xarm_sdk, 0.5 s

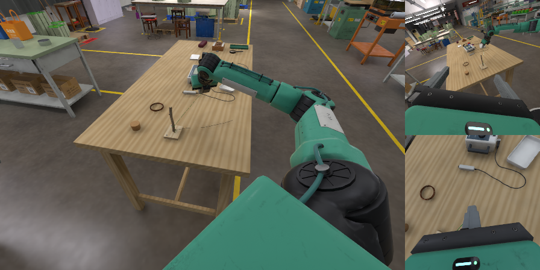R 683 -551 149, 53 -26 -81, -43 -90 1, 0. L 535 105 372, 37 -89 -25, -87 -24 -42, 110. Camera 116 -56 579, 54 -48 -69, -66 -75 0
right.set_servo_cartesian([683.4, -550.8, 148.6, 179.2, -36.3, -25.2])
right.set_gripper_position(0)
left.set_servo_cartesian([534.9, 104.7, 372.1, -120.4, -60.6, -130.4])
left.set_gripper_position(850)

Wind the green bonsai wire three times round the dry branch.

right.set_servo_cartesian([798.5, -491.4, 149.7, 179.0, -38.2, -17.4])
left.set_servo_cartesian([534.8, 105.1, 372.2, -120.2, -60.6, -130.6])
